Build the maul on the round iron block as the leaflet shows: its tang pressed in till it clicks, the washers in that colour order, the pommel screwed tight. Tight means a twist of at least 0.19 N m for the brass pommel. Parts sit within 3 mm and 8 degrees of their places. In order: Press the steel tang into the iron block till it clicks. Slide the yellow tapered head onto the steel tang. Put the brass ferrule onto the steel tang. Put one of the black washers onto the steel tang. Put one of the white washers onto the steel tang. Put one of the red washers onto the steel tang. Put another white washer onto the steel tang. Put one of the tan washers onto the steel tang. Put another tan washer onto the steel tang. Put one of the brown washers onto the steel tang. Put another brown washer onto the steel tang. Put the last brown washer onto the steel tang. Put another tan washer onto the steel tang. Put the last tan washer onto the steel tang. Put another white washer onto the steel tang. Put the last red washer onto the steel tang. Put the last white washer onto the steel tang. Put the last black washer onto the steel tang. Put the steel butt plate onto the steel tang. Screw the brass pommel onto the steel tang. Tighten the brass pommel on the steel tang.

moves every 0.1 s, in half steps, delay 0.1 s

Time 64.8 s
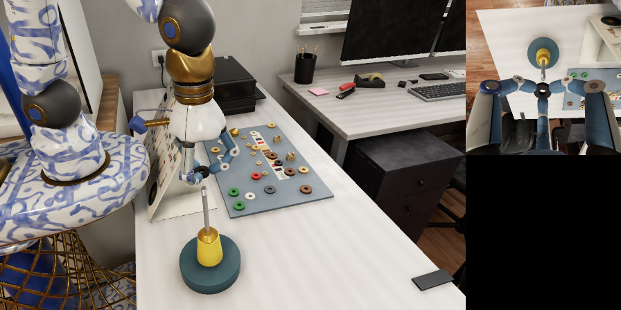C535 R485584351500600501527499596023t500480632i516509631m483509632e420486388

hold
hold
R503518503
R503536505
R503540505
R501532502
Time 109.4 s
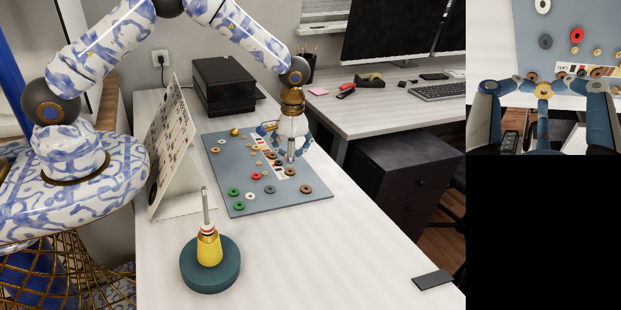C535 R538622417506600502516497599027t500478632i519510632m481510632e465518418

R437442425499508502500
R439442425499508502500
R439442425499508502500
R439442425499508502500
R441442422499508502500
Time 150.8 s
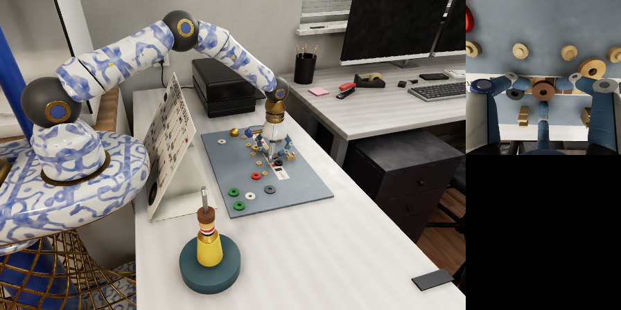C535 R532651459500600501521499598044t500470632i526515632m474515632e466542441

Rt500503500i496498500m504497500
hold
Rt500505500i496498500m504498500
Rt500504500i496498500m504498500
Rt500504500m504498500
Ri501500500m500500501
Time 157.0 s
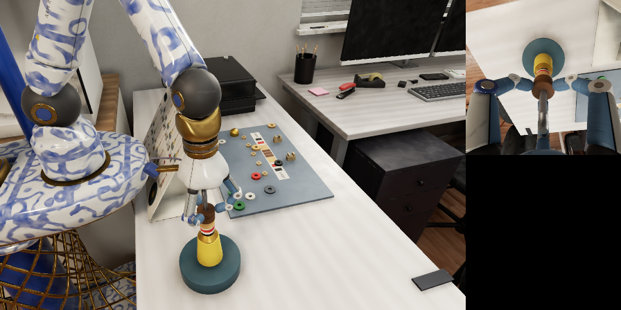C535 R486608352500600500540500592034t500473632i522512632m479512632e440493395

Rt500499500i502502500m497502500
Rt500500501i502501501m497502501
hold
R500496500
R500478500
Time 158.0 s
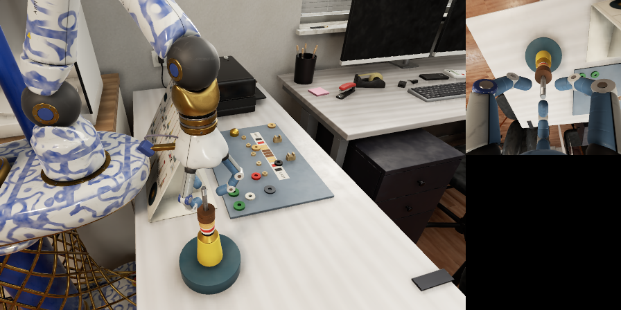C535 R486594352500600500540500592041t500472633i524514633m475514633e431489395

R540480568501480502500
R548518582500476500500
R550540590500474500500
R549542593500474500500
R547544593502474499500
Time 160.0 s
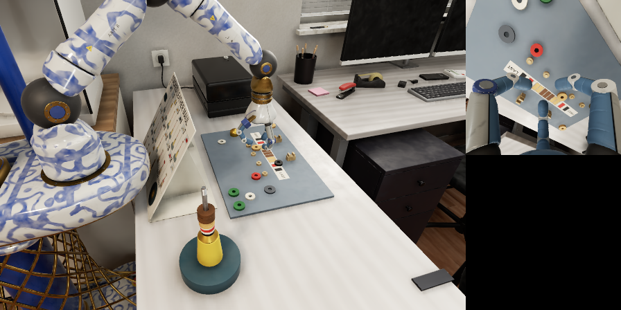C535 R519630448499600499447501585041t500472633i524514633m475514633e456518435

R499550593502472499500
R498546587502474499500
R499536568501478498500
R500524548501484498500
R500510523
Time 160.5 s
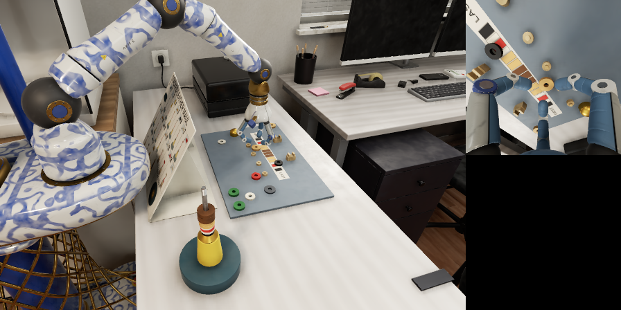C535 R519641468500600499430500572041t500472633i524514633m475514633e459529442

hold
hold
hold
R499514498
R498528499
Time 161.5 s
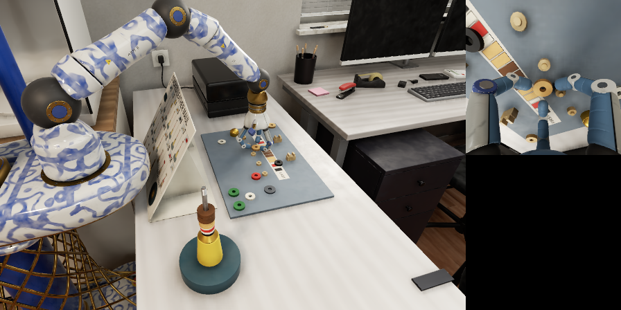C535 R518649471500600501428499569041t500472633i524514633m475514633e461535444

Re502502499
hold
Ri501500500
Rt500503500i498498500m503499500
Rt500505500i496497500m505498500
Rt500505500
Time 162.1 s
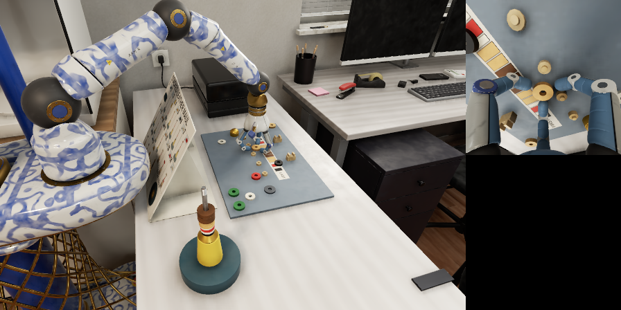C535 R518651471500600501428499569040t500472633i524514632m476514633e461536445

Ri496498500m504497500
Rt500503500i496498500m504497500
Rt500503500i496498500m504497500
Rt500499499i498499499m502499499
Rt500501498i496497497m504498497
R500496500
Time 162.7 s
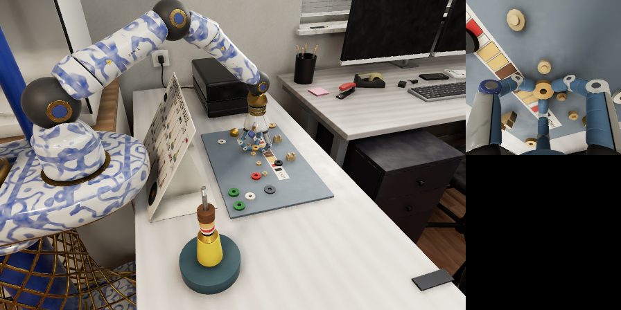C535 R518651471500600501428499569029t500477633i519511633m481511633e461536445

R500478500i496498498
R497454497
R494430485500504500500
R491416467500508500500
R485416444500518500500
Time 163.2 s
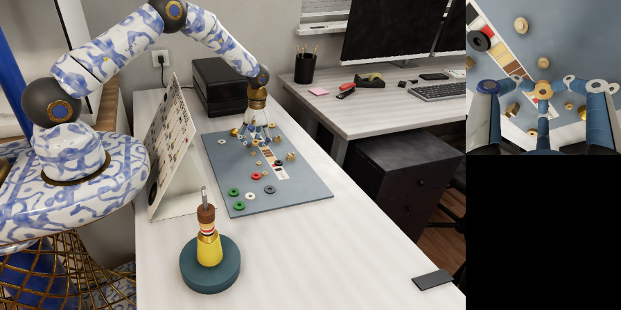C535 R518640469500600501429499571028t500477632i519510632m481510632e457525441

R479422427498526501500
R476426417499530502500
R475428413499530502500e461434461
R475430411499530502500e459440461
R473432412499530502500
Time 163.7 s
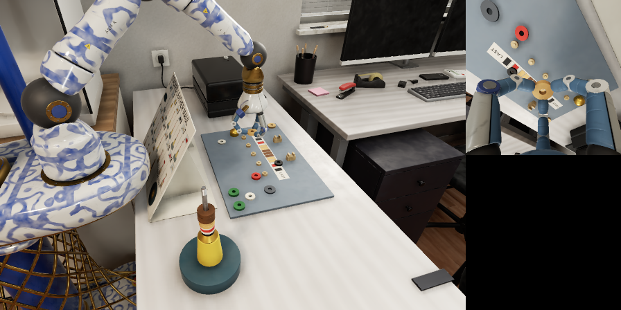C535 R513622452501600501446499584028t500477632i519510632m482510632e449510432

R474436410499530502500
R476438407498530501500
R475440405498532501500
R473442404499532502500
R472446402499534502500
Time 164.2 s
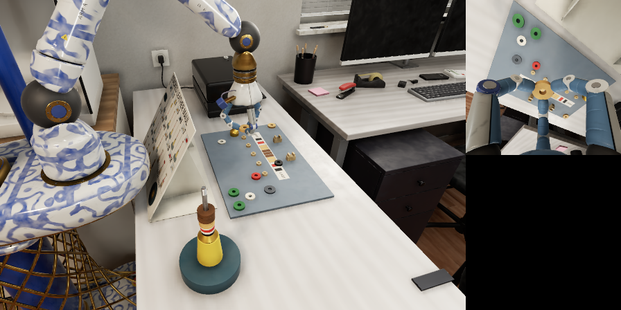C535 R507605428501600501471500596028t500477632i519510632m482510632e438496420

R472450402499534502500
R472452400499534502500
R473456397499534502500
R473460397498534501500
R471464396498536501500
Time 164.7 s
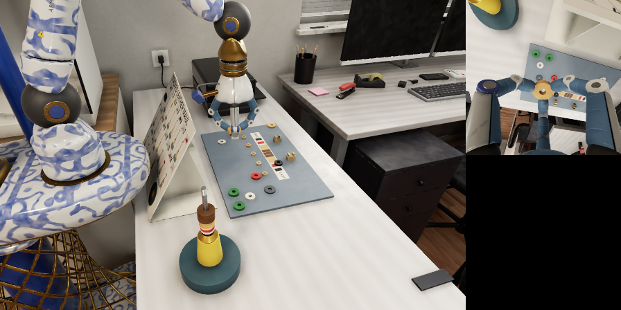C535 R499592402501600501501499600028t500477632i519510632m482510632e428489407

R470466394498536501500
R472472394499536502500
R472478394499532502500e492498484
R472482394499524502500
R471488398498512501500m503497498
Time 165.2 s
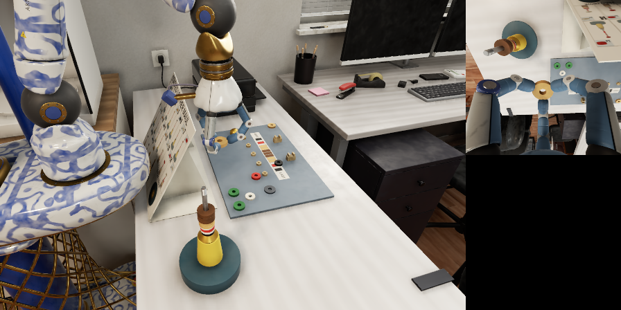C535 R492584375501600500531499595028t500477632i519510632m482510632e421486398

R474494401
R480498423
R486500448
R491500473
hold
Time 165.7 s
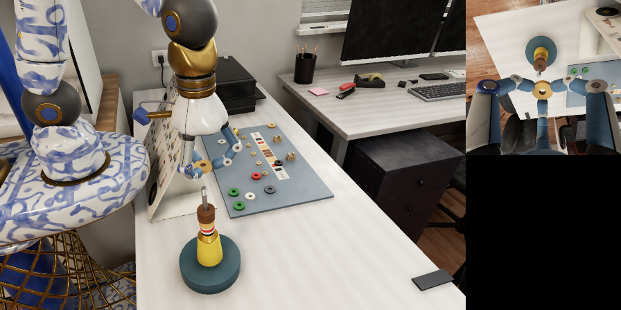C535 R486582352500600500536500593028t500477632i519510632m481509632e423486395

hold
R502500499
hold
R500502500
R501516502i497498498m503499499
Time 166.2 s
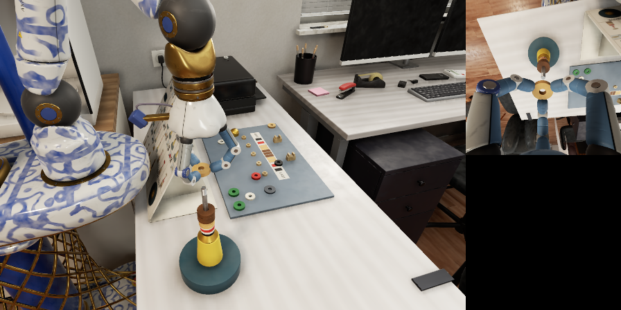C535 R486582352500600500536500593028t500477632i519510632m481509632e424487395

R502532501
R504540499
R502538499
R500530500
R501522502
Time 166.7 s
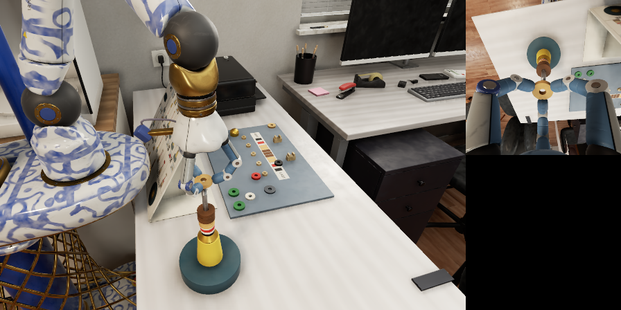C535 R486591352500600500536500593028t500477632i519510632m481510632e429488396

R500526500
R500536500
R500548500
R500554500
R500544500
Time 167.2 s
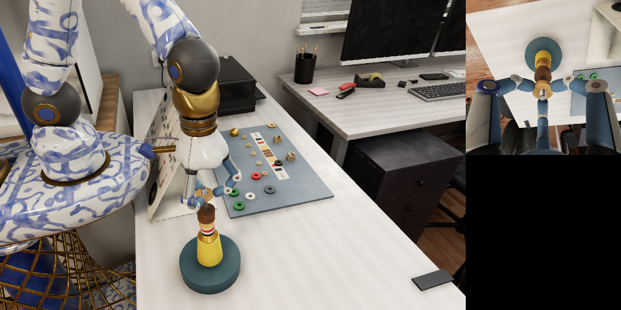C535 R486599352500600500536500593028t500477632i519510632m481510632e434490396

R500530500
R498514501
hold
hold
Ri498498498
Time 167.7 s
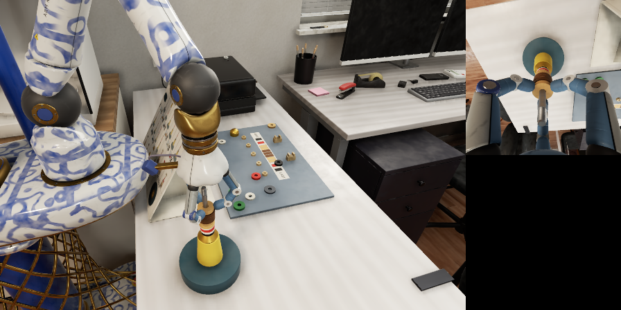C535 R486606352500600500536500593028t500477632i519510632m481510632e438492396

Rt500501500i499499500m501500500
Rt500499500i501500500m499500500
Rt500498500i501501500m499501500
Rt500498500i502501500m498501500
Rt500497500i502501500m498501500
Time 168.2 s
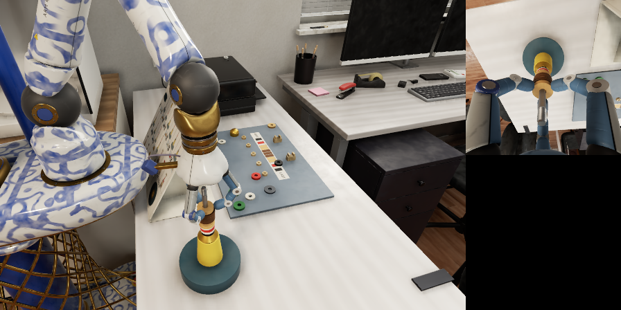C535 R486606352500600500536500593030t500475632i520510632m480510633e438492396

Rt500495500i505503500m494503500
Rt500491503i509506504m490506504
Rt500489509i513508511m487509510
Rt500488512i510506511m488508512
Ri508505508m493505508
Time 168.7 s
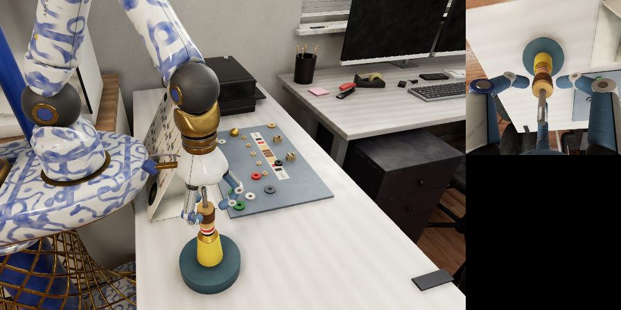C535 R486606352500600500536500593053t500465637i530516637m470517638e438492396

hold
hold
hold
Rt500499500
hold
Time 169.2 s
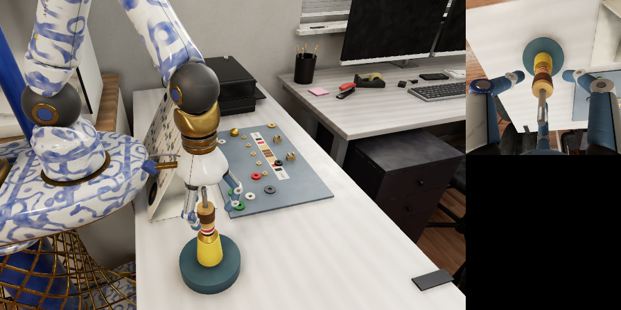C535 R486606352500600500536500593071t500457646i538521645m463522646e438492396

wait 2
R502494499
R500478500e491494506
R500454500e475488507
R501426502e455480503
R504408507
R513416534501494498500
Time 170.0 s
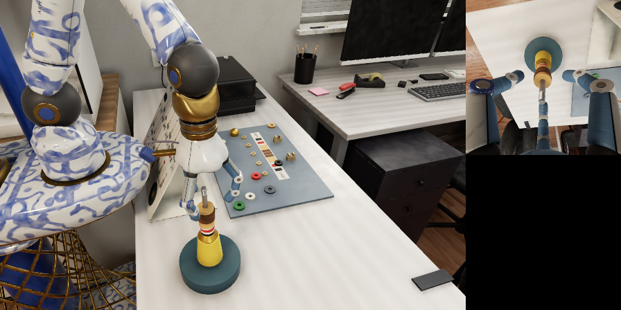C535 R486597352501600499536500593071t500457646i538521645m463522646e433489396

R522438562503488495500
R533470587502484493500
R538498600502482491500
R540512605502480491500
R538514606504480491500
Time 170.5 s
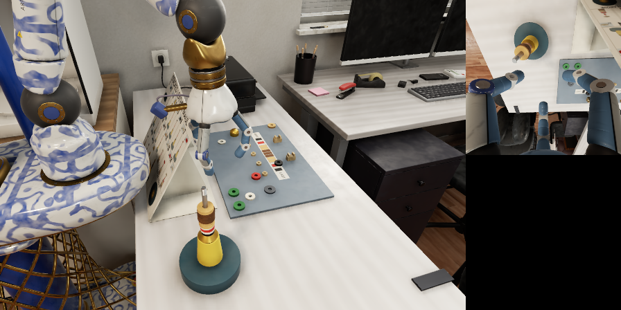C535 R493584369506600501526498596071t500457646i538521645m463522646e421486397

R538516606504480491500
R538520606503480489500
R540522605503480489500
R539522603503482489500
R539522603503482489500
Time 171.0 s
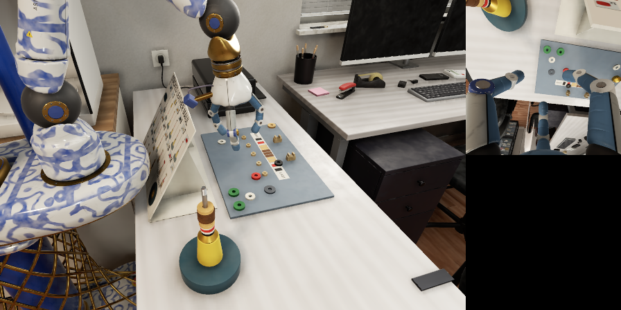C535 R504589400514599504506495600071t500457646i538521645m463522646e424487405

R539524601503480489500e526516543
R539526601504480491500
R539528603504480491500
R539530602503482489500
R539532601503482489500
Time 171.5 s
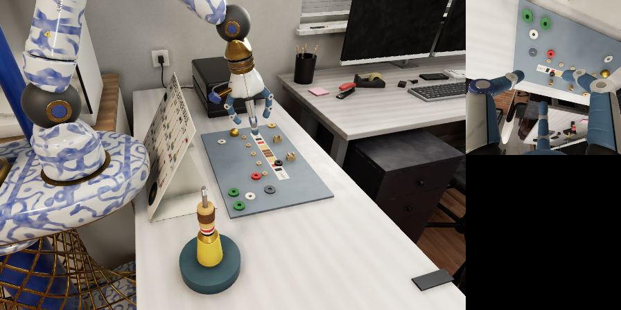C535 R514596427521597509488493599071t500457646i538521645m463522646e432492416

R539534601503482489500
R538536600503480489500
R538536600503480489500
R538536600503482489500
R538540600503482489500
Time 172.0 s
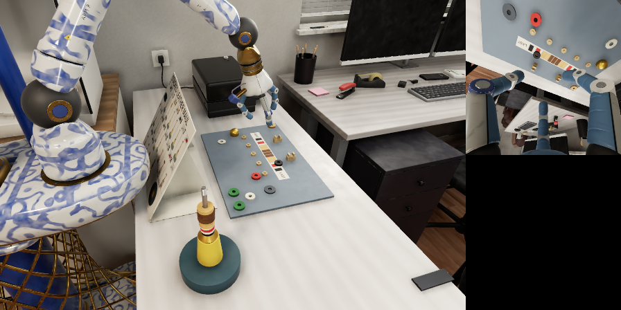C535 R523605451526595514473493596071t500457646i538521645m463522646e440499425

R540540599503482489500e535552547
R540542597504482491500e533556547
R540544597503482489500
R539546595503482489500
R537546596503482489500
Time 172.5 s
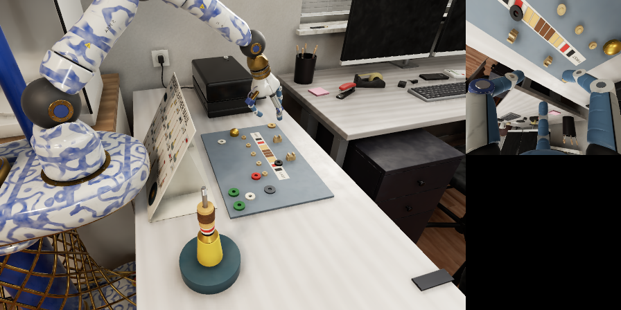C535 R534617480531593521456495589071t500457646i538521645m463522646e451517440

R539546595503482489500
R539548595503482489500
R538548591504482491500
R536544584504484491500
R529534565504488491500
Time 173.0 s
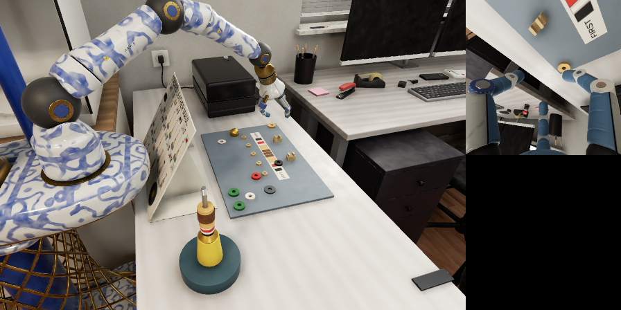C535 R542628503534590527443497582071t500457646i538521645m463522646e457535448

R520524544502492493500
R512512524
R506506507501498498500
hold
hold
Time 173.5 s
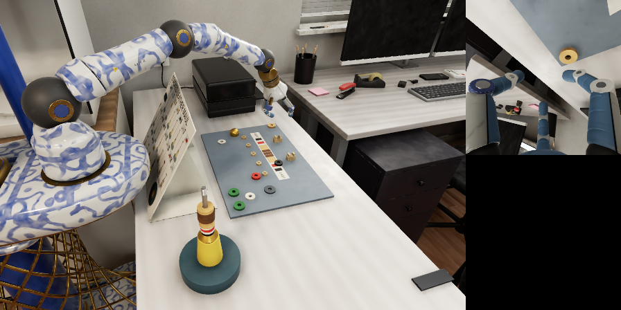C535 R546633513535589530437499578071t500457646i538521645m463522646e461549451

hold
hold
R500512500
R500528500501500502500
R498534501499500502500
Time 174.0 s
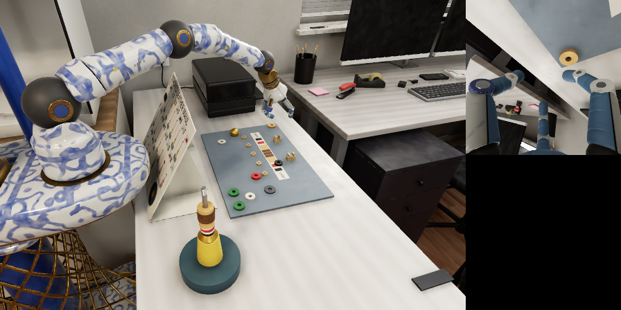C535 R546635513536588531437498578071t500457646i538521645m463522646e461549451

R498532501
R498526501
R499522498
R499512498
R495504497
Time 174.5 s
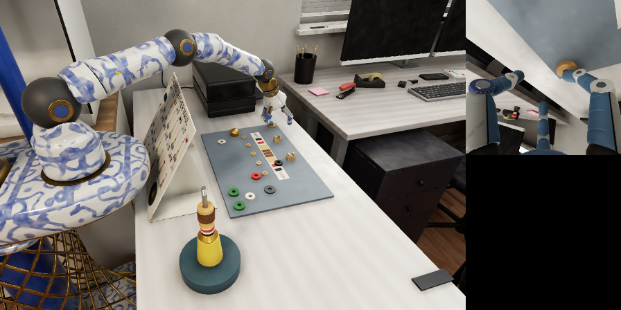C535 R546643513535589530437498578070t500457646i537521645m463522646e462555451

R487502489501500502500
R477502481499498502500
R468500471e484450502
R460502465497500503500i503501501e481444499
R455502460e484444494
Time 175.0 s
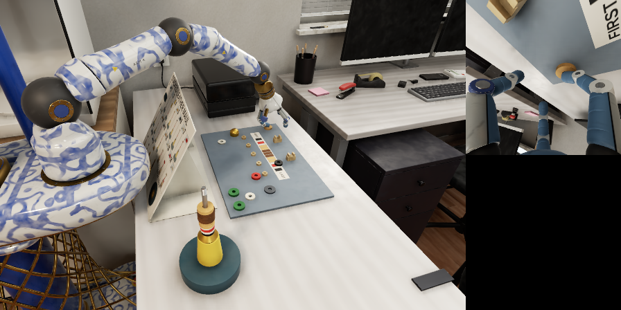C535 R541643508534589530437498577069t500457646i535521645m463522646e460547451

R455502460497500503500i504501501
R455502462497500505500
R458502465497500505500i505501501
R468502471497500503500i506501501
R478502479
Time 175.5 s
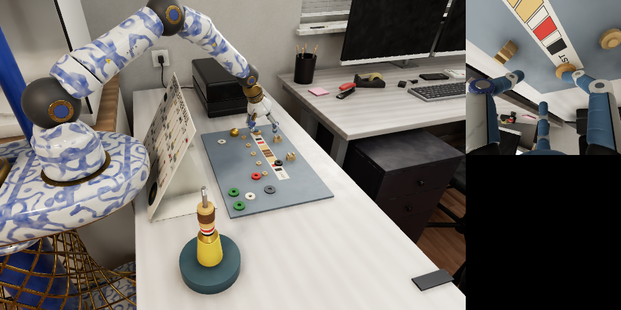C535 R529643498531591528437498578069t500457646i535522645m463522646e456532447

R489502490
R497504497i506501501
hold
R500502500i507501501
R500500500t500503497i502499497m502499497
R502484499t500507492i495496490m507496490
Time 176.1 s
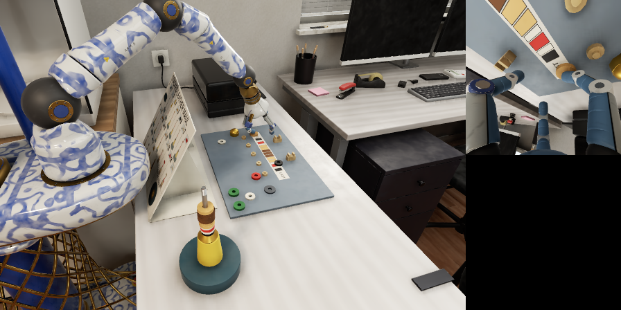C535 R527643497531591527437498578069t500457645i536521645m463521645e456531447

R502466501t500511489i490494488m510494488
R496464501497506505500t500511491i490495491m509495491
R490476501496514509500t500504499i499500501m501500501
R490488503493522514500t500494504i500500498m500500498
R492498500492526517500t500497500i498499498m502499498
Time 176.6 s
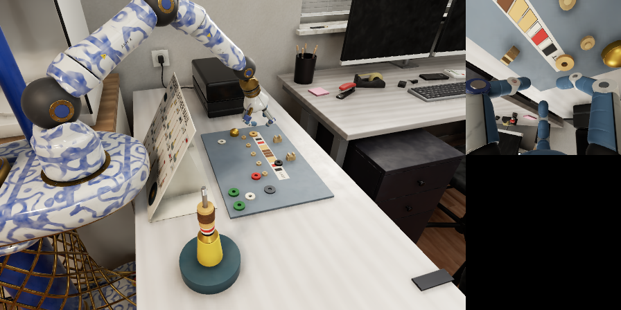C535 R526637497529592525441497581045t500470635i527516634m473516634e453528448

R490506501492528517500t500502495i498499497m502499497
R490510501492530517500t500506495i498499499m502499499
R488510501490530519500t500502499m501499500
R488512501490528519500i496498499m503498499
R488514501492528519500t500499500i499500500m500499500
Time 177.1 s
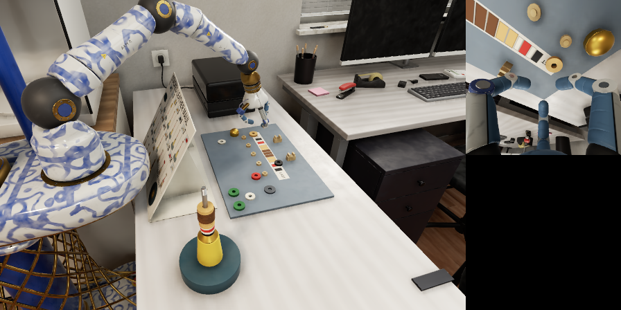C535 R522639496517598510466496594043t500469633i525515632m475514632e450536455

R490514501492530519500i499499500m501499500
R490512501492528519500t500502498i497498498m504498498
R490512501492524517500t500499500i501500500m500501500
R492510500495520512500t500501499i499499499m502499499
R496506499496514509500t500502499i497498499m502499499
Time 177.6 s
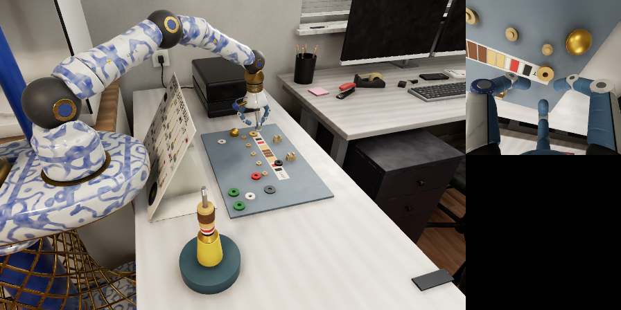C535 R519642497504600501488499599039t500470632i522513631m478513631e453545457

R498502499i497498499m503498499
hold
Rt500500501i504503502m496502502
R500500500
R500502500t500500501
